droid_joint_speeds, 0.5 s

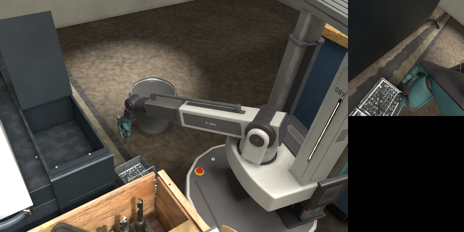R joints 51 74 156 3 -59 19, 480 -482 271, -3 42 -91, 35 -85 -40, 26, tips 15 27 122, 21 68 123, 4 68 123, -12 69 120, -28 71 108. Torso joints 172. Camera 708 667 1455, -30 -69 -66, -94 34 6

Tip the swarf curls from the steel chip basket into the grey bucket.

[0.00, -0.01, 0.002, 0.00, 0.01, 0.00, 0.72, 0.000, 0.000, 0.000, 0.000, 0.000, 0.000, 0.000, 0.000, 0.000, 0.000, 0.000, 0.000, 0.000, 0.000, 0.000, -0.099]
